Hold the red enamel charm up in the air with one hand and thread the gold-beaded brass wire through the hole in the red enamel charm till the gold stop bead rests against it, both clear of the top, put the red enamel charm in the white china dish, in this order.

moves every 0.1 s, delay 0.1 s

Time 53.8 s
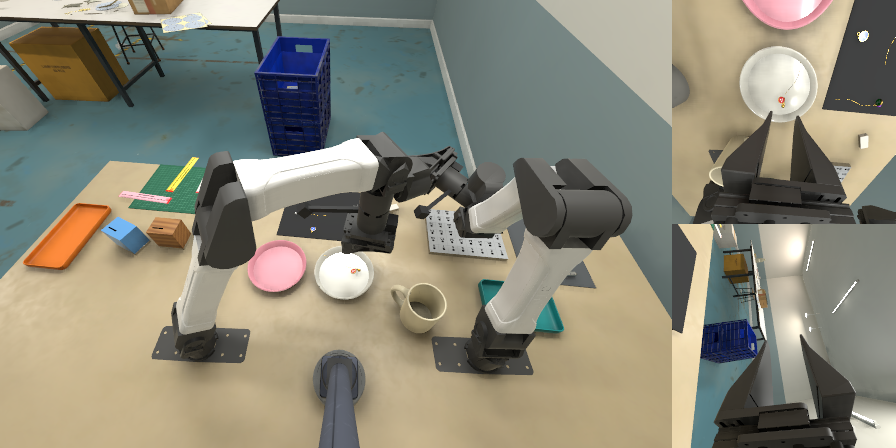C552 R537613388429487569505401486040 L508630333505600499517500599030

hold
hold
hold
hold
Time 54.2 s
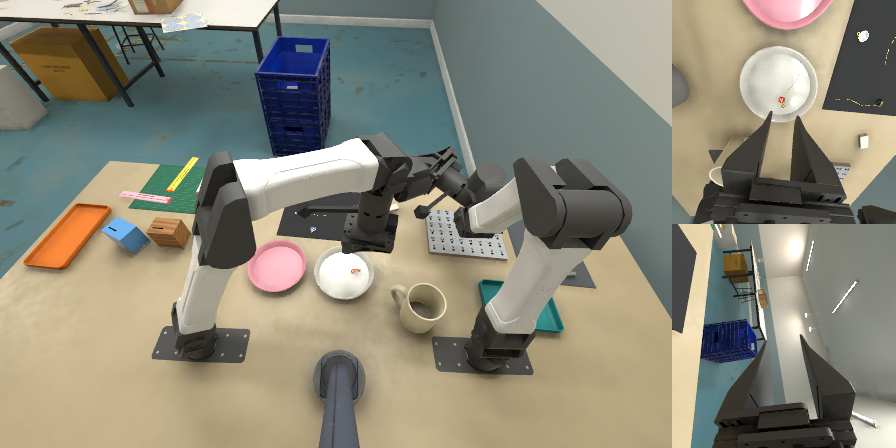C552 R537613388429487569505401486040 L508630333505600499517500599030

hold
hold
hold
hold
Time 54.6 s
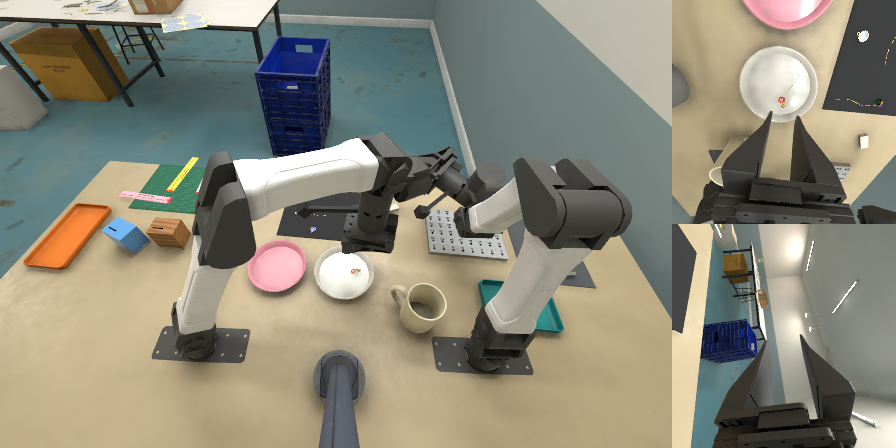C552 R537613388429487569505401486040 L508630333505600499517500599030

done
